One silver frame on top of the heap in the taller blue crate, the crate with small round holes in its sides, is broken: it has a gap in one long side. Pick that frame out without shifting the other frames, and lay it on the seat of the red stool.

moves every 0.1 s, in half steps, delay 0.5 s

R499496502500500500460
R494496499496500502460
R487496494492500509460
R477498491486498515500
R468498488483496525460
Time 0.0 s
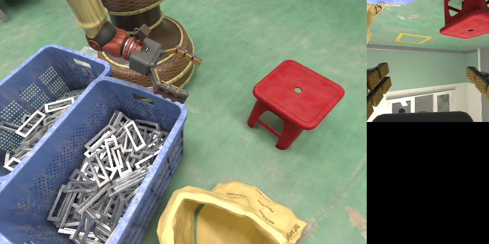C558 R503609351588535469532503595132e441480373

R463498487481494531460
R463496484480494533460
R464498485482492534460
R465498484485492536460
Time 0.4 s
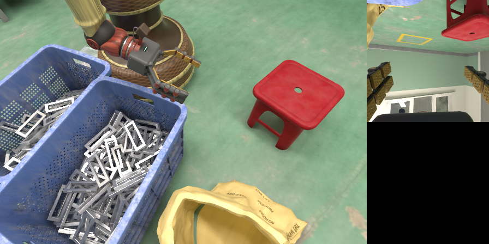C558 R501609350587538468531508595123e441479373

R465498484488490535460
R465500488488488535460
R466498487488488535460
R468498488490486536465
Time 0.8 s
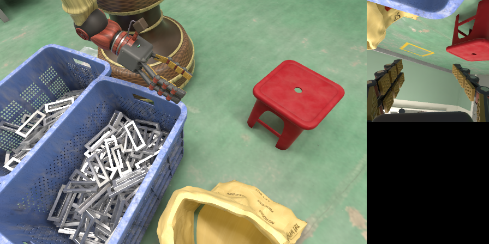C558 R493609347579550465523528593088e439471374

R466498487493484535500
R466498487493484535500
R464496485492482533500
R463496487492480533500
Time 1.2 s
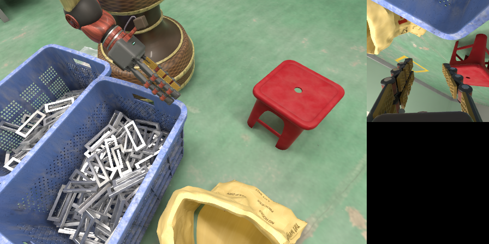C558 R486610343567565465508541591051e439462375

R461496483491478530500
R461498483490474529500
R459500482487472525500
R458500484486472520500
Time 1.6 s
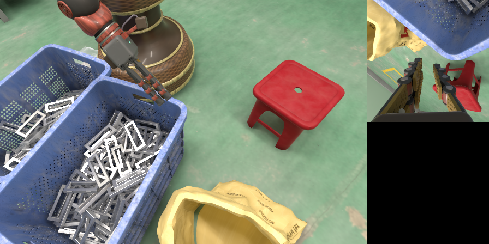C558 R479610340553578467486546588021e442453377

R456500483483470516500
R458500481482468515500
R458502481483470516500
R458504484485470517500
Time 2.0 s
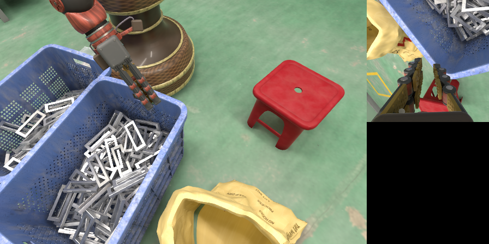C558 R470610336541586469461547579021e442449379

R458506484488468516500
R458508481491466515500
R458510481493466515500
R456512483493466515500
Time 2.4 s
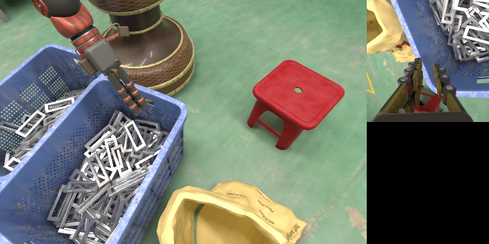C558 R461611332538587468440550562021e437450380

R458514484496464514500
R458518484496464514500
R461522483498464515500
R463524487500466516500
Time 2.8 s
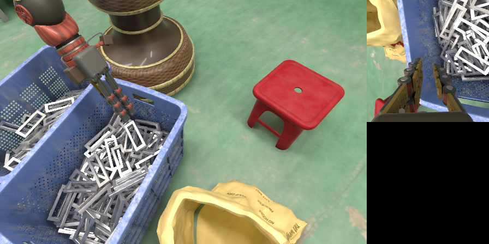C558 R452613328536588469422546541021e432452380

R465524488499468518500
R467526489499468521500
R471530490502470524500
R473532491503472525500
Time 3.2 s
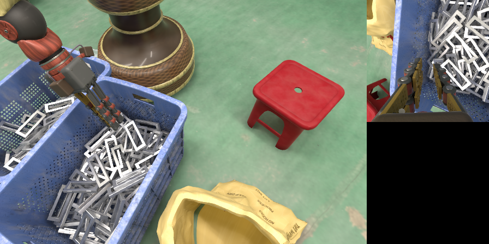C558 R442619324534591477408537514021e425457376

R476534493502472524500
R478536494501470526500
R481540496501470526500
R483542497501470526500
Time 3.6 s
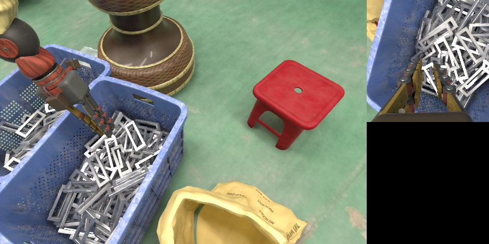C558 R436624321526595484404526494021e424461373

R486546496500472523500
R489552496499472521500
R491552499499480513500
R496546502
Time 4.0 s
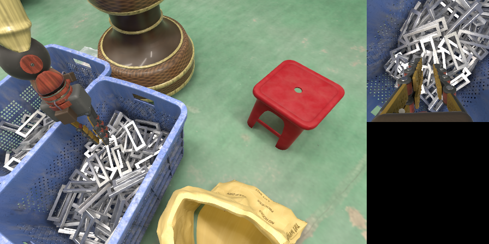C558 R431632319511599489404508474021e428467369

R499530502499498502500
R499512502
hold
hold
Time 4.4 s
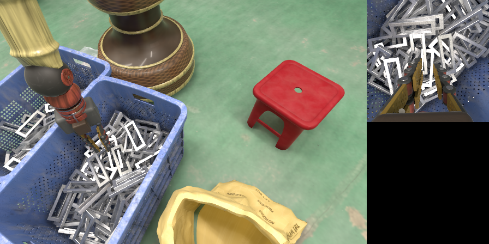C558 R428644318498600491411494455021e433477367

hold
hold
hold
R501492503
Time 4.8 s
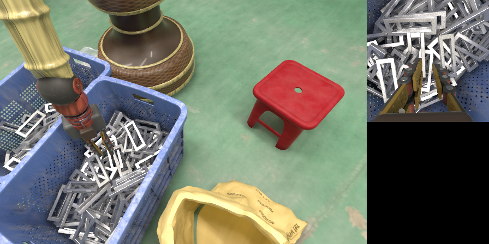C558 R428649318497599490412493453021e433485367

hold
R500494500
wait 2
R503512502
R506530501
R510554503500502500500
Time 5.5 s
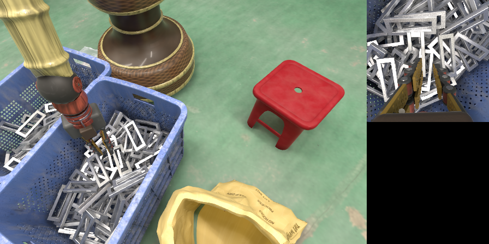C558 R428649318497599490412493453021e433484367

R510562499
R508562502497502501500
R504552498
R501538498
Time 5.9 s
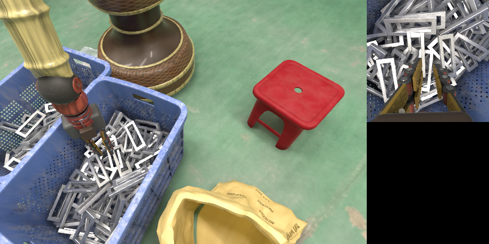C558 R428650318497599490412493453021e434485367

R499526497
R499516497
R500510500
R500506500
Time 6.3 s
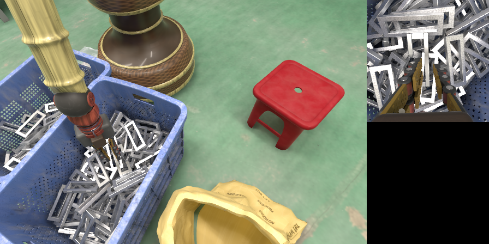C558 R430664318497599490411493454021e435502369

R500504500
hold
hold
R499494502500500500479
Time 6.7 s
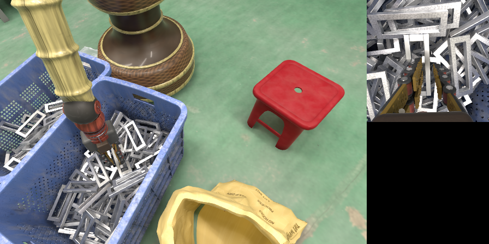C558 R430670317497599490411492454021e435507370

R499496502
hold
hold
hold
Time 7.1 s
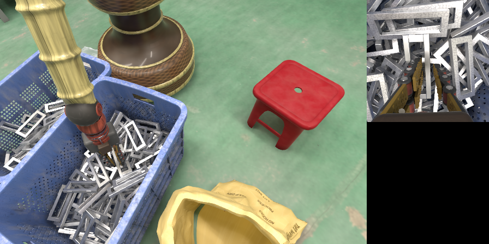C558 R430672317497599490411492454021e435509370

hold
hold
hold
hold
hold
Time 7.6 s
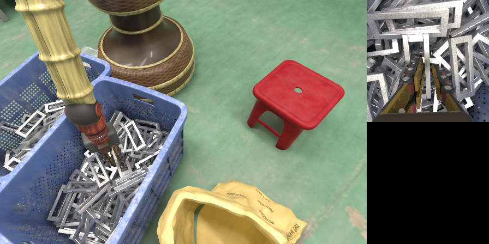C558 R430672317497599490411492454010e435509370

R500494500
R502490501
R501486503
R501480503
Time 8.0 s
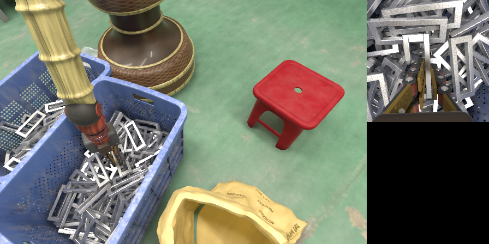C558 R430672317497599490411492454009e435509370

R501476503
R501468503
R500458504
R501436503
